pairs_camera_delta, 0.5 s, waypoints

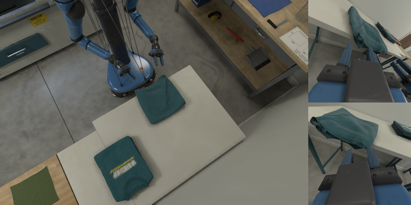R -172 -183 1328, 69 72 -5, -60 53 -60, 42. L 45 -309 1364, 21 97 -16, -87 11 -48, 44. Base. Camera 1243, 0 -30 -95

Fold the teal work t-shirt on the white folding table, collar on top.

R: position x=+13 y=+28 z=+4 rotation rx=-21.1 ry=-24.3 rz=+10.9 | L: position x=+10 y=+29 z=-3 rotation rx=-4.5 ry=-32.6 rz=+6.8 | base forward=+0 left=+0 turn_left=+0.0
